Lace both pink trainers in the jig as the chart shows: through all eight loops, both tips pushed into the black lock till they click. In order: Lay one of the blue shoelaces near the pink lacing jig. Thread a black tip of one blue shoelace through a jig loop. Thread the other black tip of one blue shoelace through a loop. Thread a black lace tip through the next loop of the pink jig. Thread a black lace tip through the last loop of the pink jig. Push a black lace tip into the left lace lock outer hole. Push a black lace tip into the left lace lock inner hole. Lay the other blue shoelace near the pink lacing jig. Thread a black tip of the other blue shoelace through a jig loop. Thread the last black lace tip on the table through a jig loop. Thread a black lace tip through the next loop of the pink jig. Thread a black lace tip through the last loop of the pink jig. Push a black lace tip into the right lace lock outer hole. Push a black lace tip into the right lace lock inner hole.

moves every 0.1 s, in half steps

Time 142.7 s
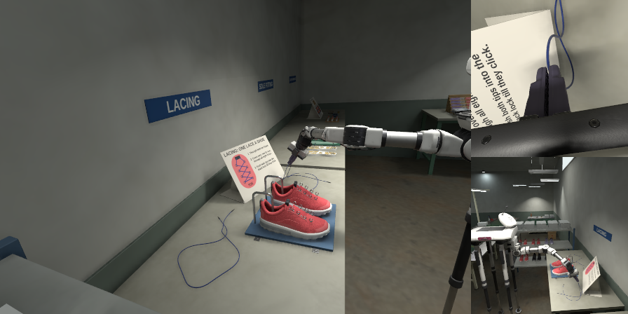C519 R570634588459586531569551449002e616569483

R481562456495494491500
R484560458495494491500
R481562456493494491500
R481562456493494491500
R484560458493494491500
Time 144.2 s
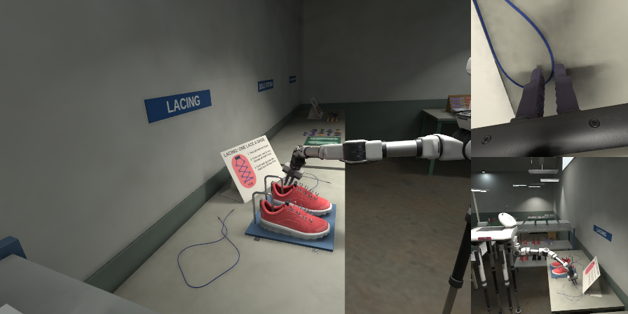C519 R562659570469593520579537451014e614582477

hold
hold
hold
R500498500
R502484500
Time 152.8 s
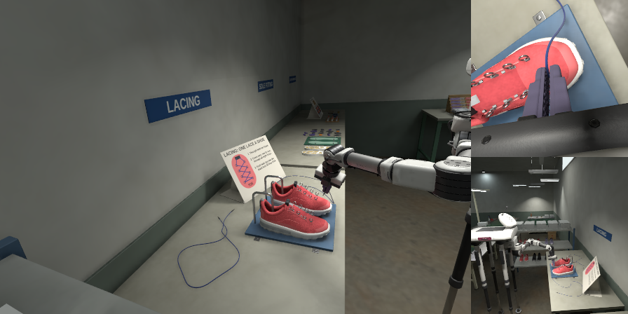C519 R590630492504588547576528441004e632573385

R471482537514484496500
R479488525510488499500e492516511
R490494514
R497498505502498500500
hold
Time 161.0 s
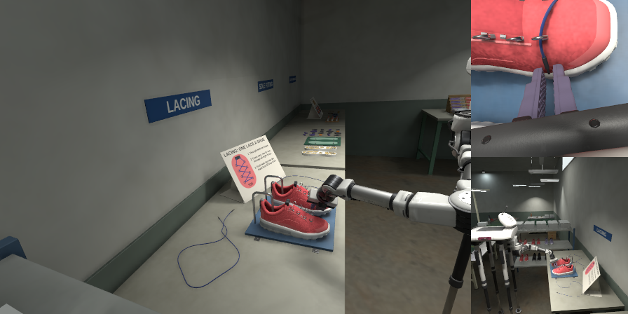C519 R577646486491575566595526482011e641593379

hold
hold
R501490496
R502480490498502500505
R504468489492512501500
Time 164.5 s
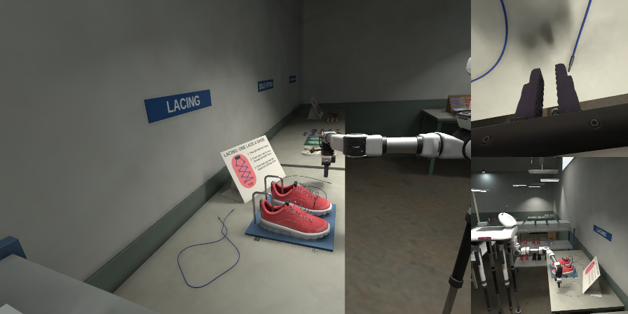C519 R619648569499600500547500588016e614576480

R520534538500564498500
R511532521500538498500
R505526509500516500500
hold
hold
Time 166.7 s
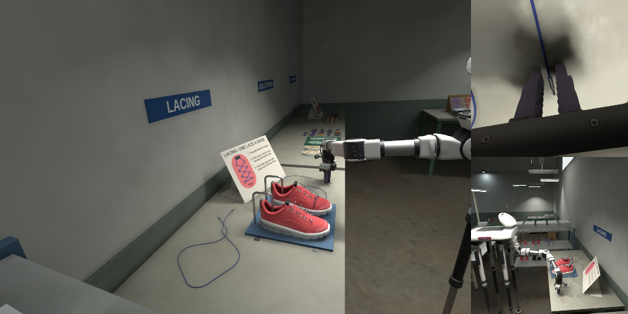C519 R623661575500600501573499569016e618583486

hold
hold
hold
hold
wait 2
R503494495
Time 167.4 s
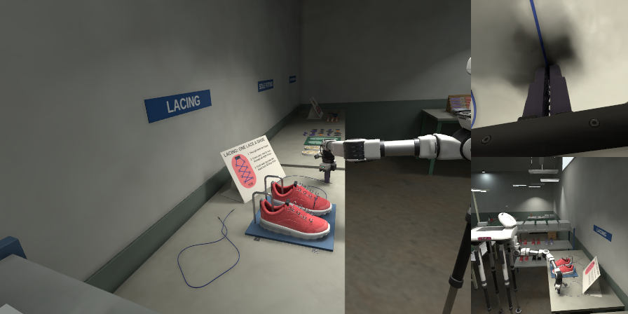C519 R623661575500600501573499569004e618583487

R505482491500498500500
R503464477500490500500
R500452462500478500500
R491448441500460500500e473480439
R482450422500444498500e470480422
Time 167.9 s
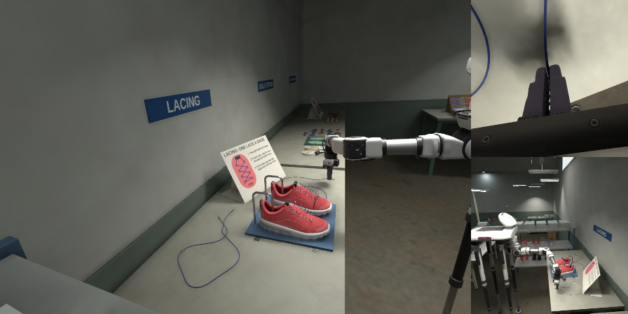C519 R623651565500600501556499583004e614579478

R476450406500432498500
R475446397500424498500
R474446393498420498500
R474446393498420498500
R479450396498422500500
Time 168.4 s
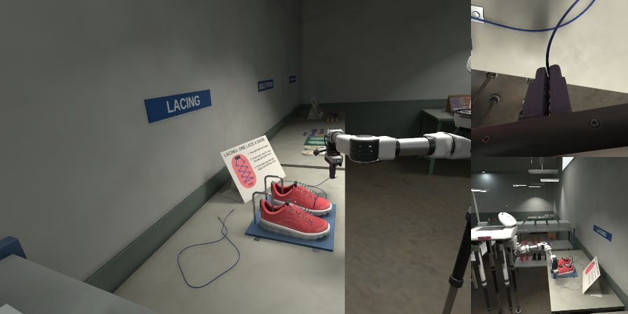C519 R616637538500600501491499600004e608571451

R483460395498424500500
R484474393498420502500
R486488389497416505500
R487498387497414507500
R490504388497414508500
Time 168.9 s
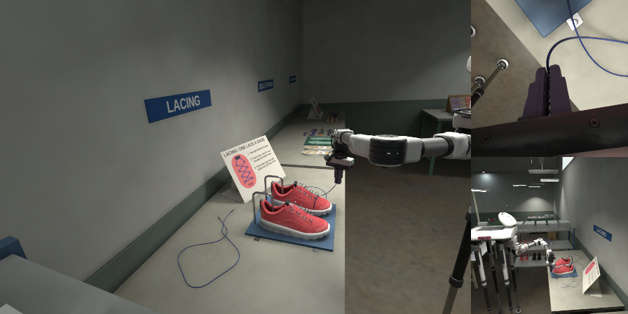C519 R613633510496600498426498567004e611564423

R492506390497414508500
R492506392495414509500
R485508399493416509500
R475510413490420512500
R460510437482434515500
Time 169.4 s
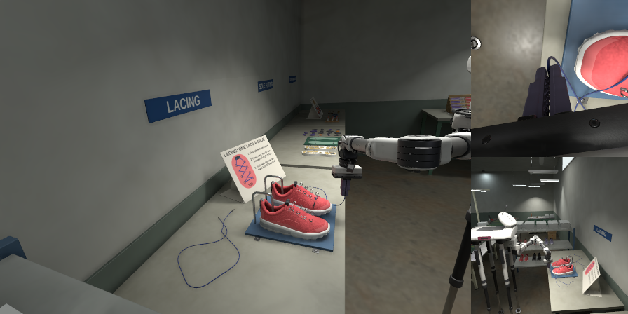C519 R609635484492599488400491499004e620560403

R448510463476452518500
R441504495473484520500
R438498519473516520500
R439492539473542520500
R440490547476556518500e483482573
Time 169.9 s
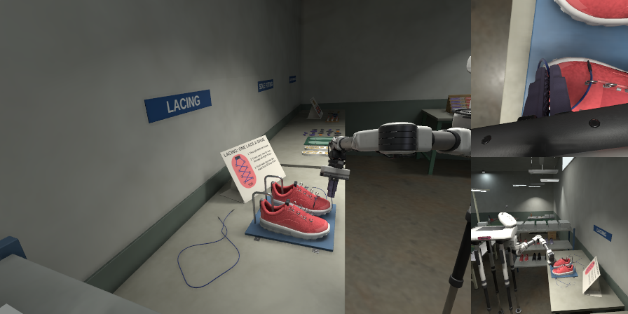C519 R593635487473590467404474508004e614554418

R444492547482560513500e491488548
R449498540487556510500
R461504534493546507500
R472512528497536505500
R485512518498520502500
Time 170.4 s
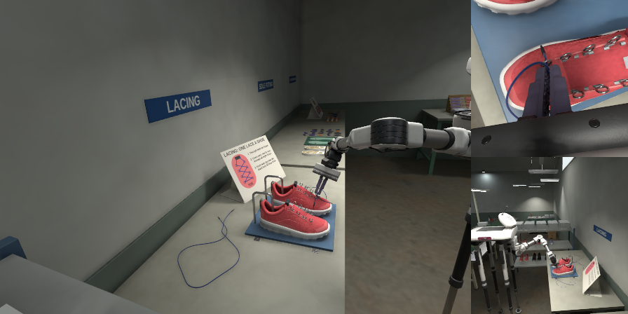C519 R582636496454585475418470548004e613552426

R495510509498508502500
R501506504
hold
hold
hold
R503502506502500500500
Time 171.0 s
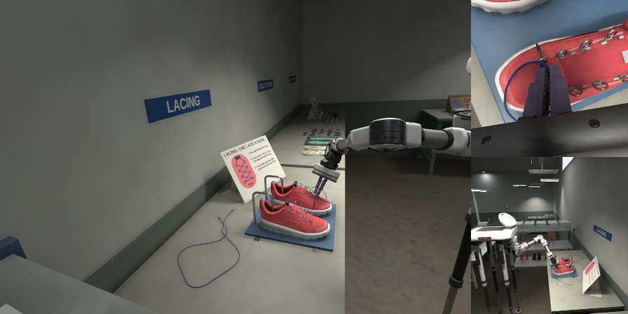C519 R582637496453585475419469550004e612552427

R504504512
R506506515
R507508517
R506508515
R506508513
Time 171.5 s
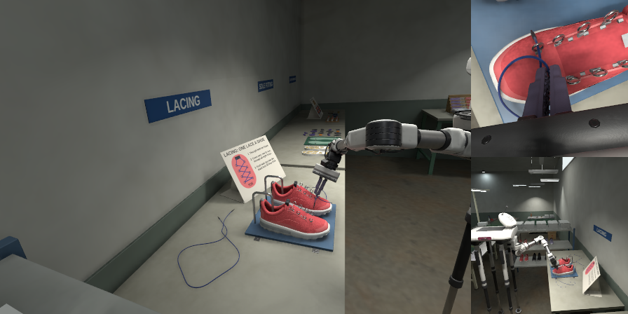C519 R584639500453585475419469549004e611554431

R503504508
hold
hold
hold
hold
hold
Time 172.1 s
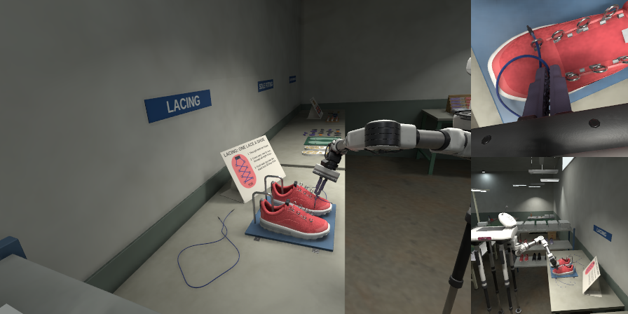C519 R584639501453585476419469549004e611554431

hold
hold
R500500500502500500510
R500500500502500500508
R500500500500500500500
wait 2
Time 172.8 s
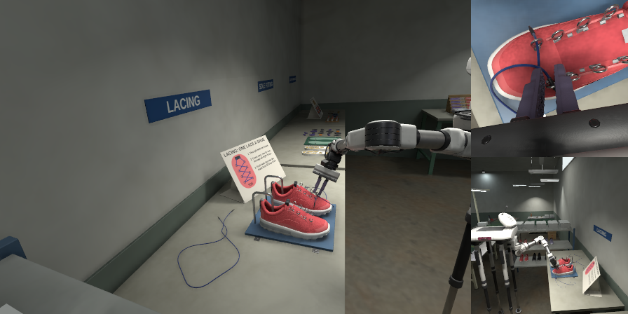C519 R584639501453585476419469549012e611554431

hold
R502496502
R507490503
R508486503
R508484503
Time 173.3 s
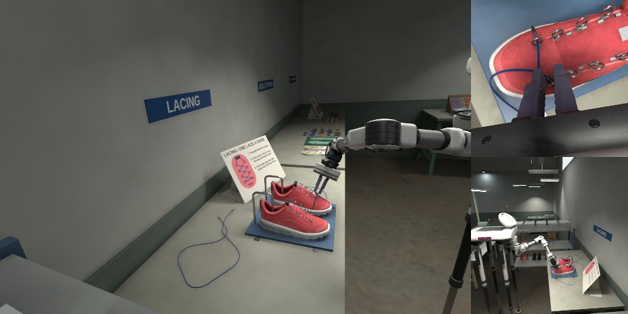C519 R585637501453585476419469549012e611553431

R506488501
R502496502
hold
hold
hold
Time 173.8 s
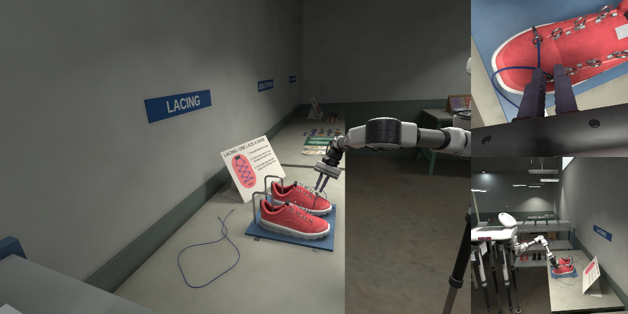C519 R586636502453585476419469549012e611553432

R502504514510486499512
R504508528522472499500
R503516534526468500500
R498520527522472501500
R496522515514482500500
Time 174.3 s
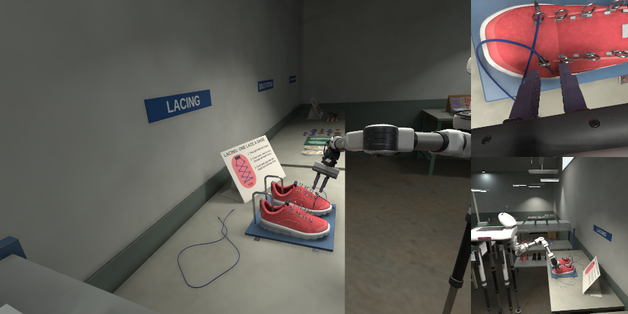C519 R586638507458588480410462524023e610558433

R491524505506494499477
R490526501
hold
hold
hold
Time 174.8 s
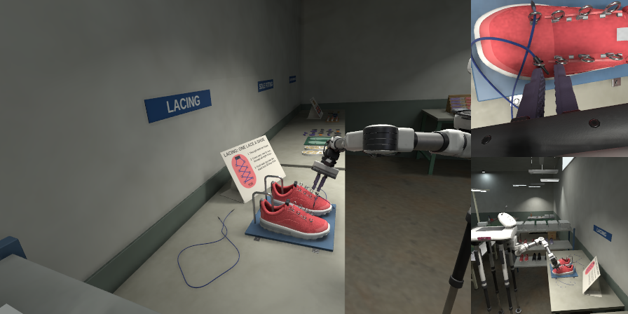C519 R584637508455587481412459522006e610558433

hold
hold
hold
hold
hold
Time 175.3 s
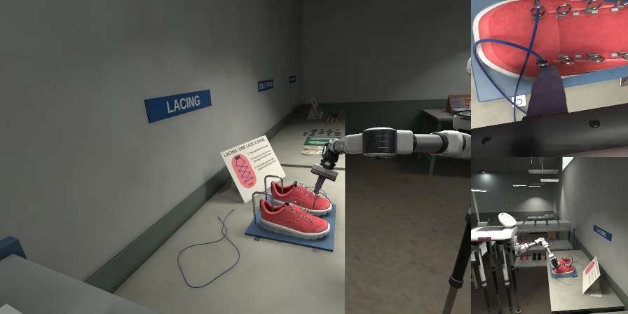C519 R585641508458589481410463523000e610560433

hold
hold
R500500498500500500513
hold
hold
hold
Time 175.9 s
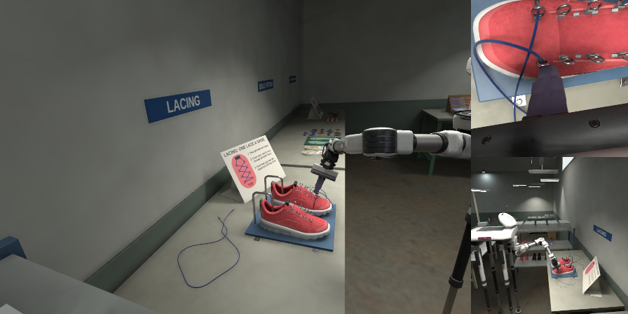C519 R585641508458589482410463523000e610560432

hold
hold
R502498500
R504492501
R506484499498504500500
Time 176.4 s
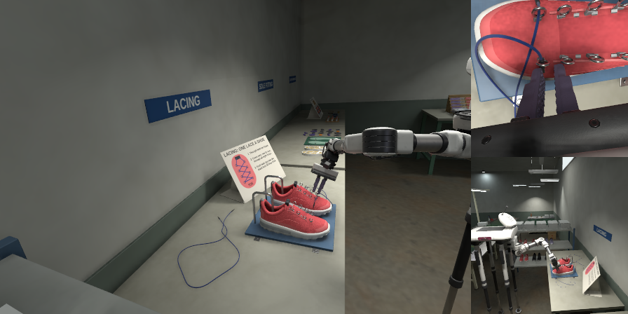C519 R585640508459589481410463523013e610560432

R507482495494510499500
R504484485490518499500
R501486480486524498500
R498486476486524498500
R498488476488522498500
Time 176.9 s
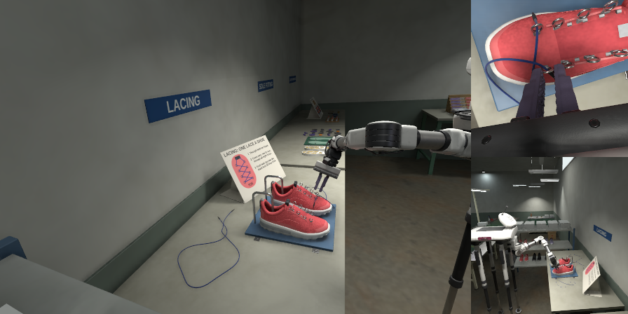C519 R586636504456588480415467540013e611554430

R499492482490516499500
hold
hold
R500502500500500500500
hold
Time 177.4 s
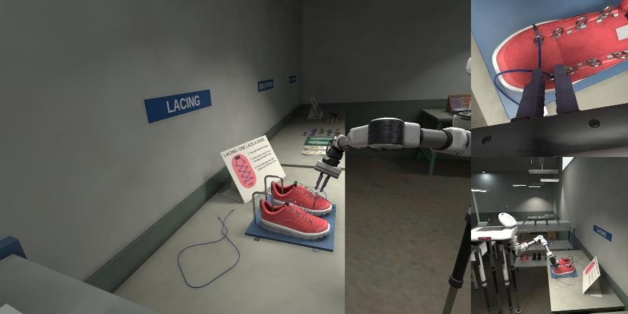C519 R586635502455587479418469548013e612552429

R501502508504494501511
R503506520513484506500
R506510529520476509500
R507514533522472511500
R502516526519478507500
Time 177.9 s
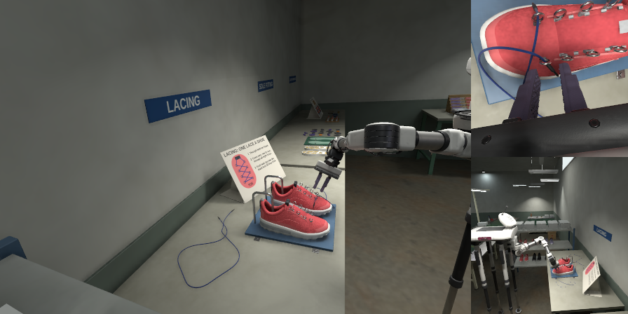C519 R587637508453586483414458528024e611556432

R491522509511488504500
R488524498
R489522496
R493512497
R496504499
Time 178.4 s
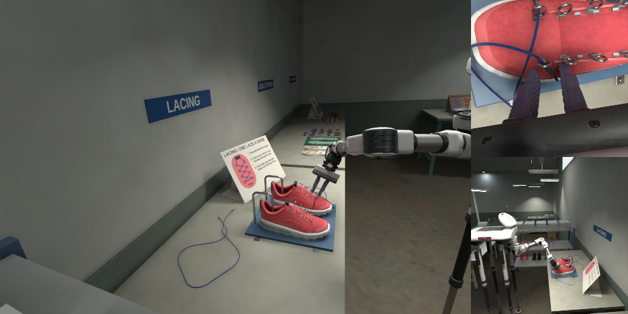C519 R585642508452586484413456524024e610560432

hold
hold
R500500500500500500476
hold
hold
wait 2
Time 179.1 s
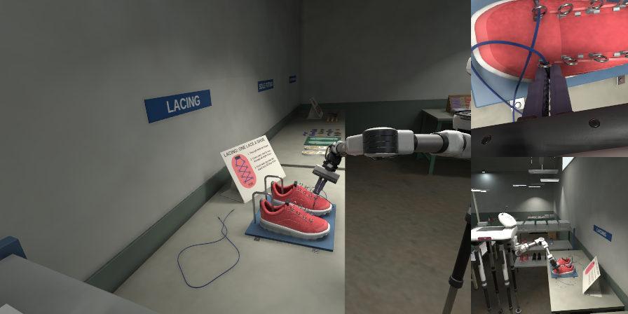C519 R585642508452586484413457524004e610560432

hold
hold
hold
R501504504492504499500
R501508508482508501500
R506516511467516499500
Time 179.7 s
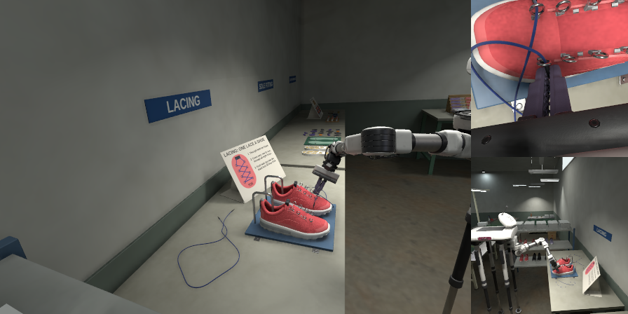C519 R585643508452585480414458529004e610560435

R510520511455520499500
R511520508453520499500
R511516506459518498510
R507510505475510498507
R502504502492504499500
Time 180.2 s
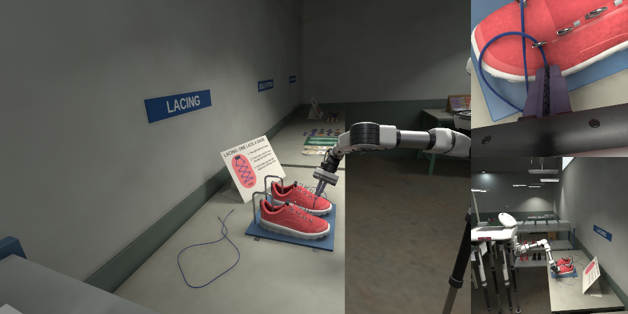C519 R587647510449576460420474554004e609560454

hold
hold
R500494498498500502500e499500496
R501486494496500503500e499500496
R500480488494500503500e501488496
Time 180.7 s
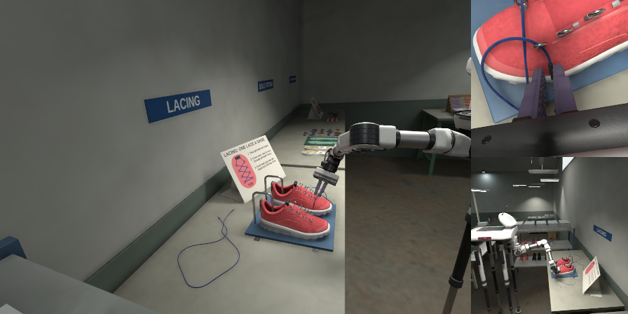C519 R587646510448575459420474555011e609560454

R500476486494500503500e502486498
R500478486492500503500e502486498
R499482490e502488500
R499492494496500501500
R500496498
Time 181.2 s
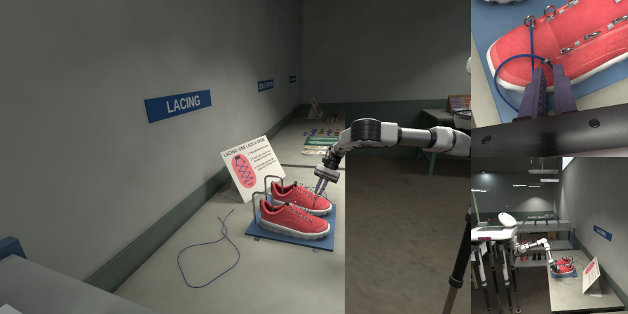C519 R587641507446572456421475556011e610557453

hold
hold
hold
hold
hold
